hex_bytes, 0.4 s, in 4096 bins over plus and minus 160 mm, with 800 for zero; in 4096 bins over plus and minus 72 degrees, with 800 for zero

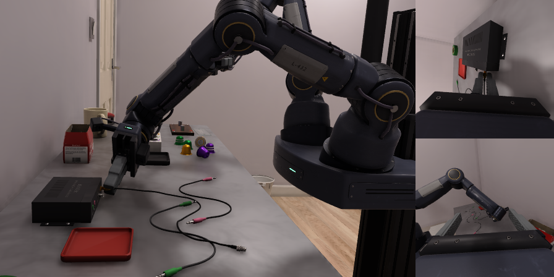R -14 -16 1088, -27 7 -96, -96 -1 27, 110. L -173 234 714, -15 55 -82, -8 82 56, 8. Camera 1058, 1 18 98, 100 -6 0

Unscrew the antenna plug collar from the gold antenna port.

8008007FF8008008000007F57EC8196147FC77EFF0
